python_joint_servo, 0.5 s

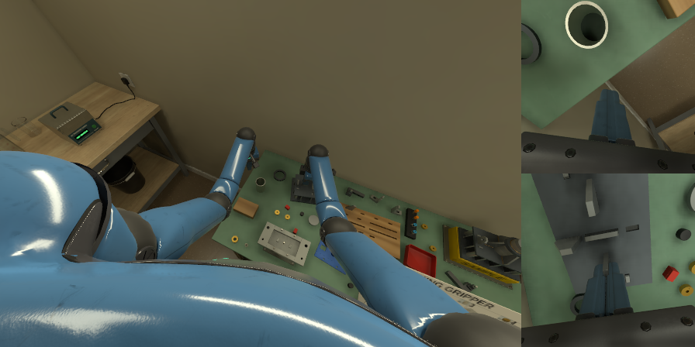R joints -15 30 61 0 -90 -81, 592 -76 102, 0 1 -100, -99 -11 0, 5. L joints 0 26 71 0 -96 30, 591 216 119, 1 0 -100, -50 86 0, 0. Torso joints 841. Base. Camera 96 18 902, 51 14 -85, 27 -96 0
right.servo_j([-0.262, 0.519, 1.065, 0.007, -1.579, -1.421])
right.gripper.move(0.005)
left.servo_j([0.000, 0.449, 1.232, -0.002, -1.676, 0.528])
left.gripper.move(0.000)
torso.move(0.841)
base.move(0.000, 0.000, 0.000)

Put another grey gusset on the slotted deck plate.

right.servo_j([-0.262, 0.518, 1.063, 0.007, -1.577, -1.421])
right.gripper.move(0.018)
